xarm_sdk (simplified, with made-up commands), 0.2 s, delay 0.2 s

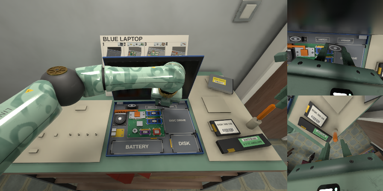R 423 -474 180, 0 -1 -100, 84 -55 0, 34. L 511 -94 68, 29 -2 -96, -17 -99 -3, 43. Base. Head -1 47. Camera 151 -2 509, 68 -1 -74, -1 -100 0
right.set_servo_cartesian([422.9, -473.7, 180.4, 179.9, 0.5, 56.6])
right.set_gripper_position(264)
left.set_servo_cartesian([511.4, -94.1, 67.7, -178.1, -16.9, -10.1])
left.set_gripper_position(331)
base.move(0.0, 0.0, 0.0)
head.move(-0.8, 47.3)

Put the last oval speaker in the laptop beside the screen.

right.set_servo_cartesian([422.9, -473.7, 180.3, 180.0, 0.4, 56.6])
left.set_servo_cartesian([533.1, -138.7, 42.7, -179.9, -19.9, 0.4])
left.set_gripper_position(254)
base.move(-0.1, 0.0, 0.0)
head.move(-0.9, 47.3)
